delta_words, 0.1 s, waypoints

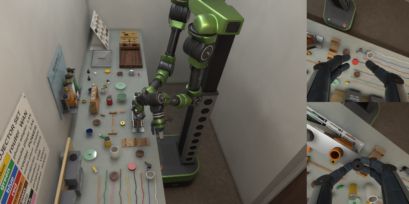R -27 1137 1026, 3 100 -3, 70 -4 -72, 18, tips 0 -20 144, 12 15 145, -12 16 146. L 90 1012 779, 0 100 0, 37 0 -93, 36, tips 0 27 145, 12 -26 147, -12 -26 147. Base. Camera 1288, 5 69 72, 100 -7 0

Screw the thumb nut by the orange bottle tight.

R left 1 up 1 ccw 28 open 6t500497500i500502500m500503500 L right 0 tipaway 0 open 1t500500500i500500500m500500500 B500500500
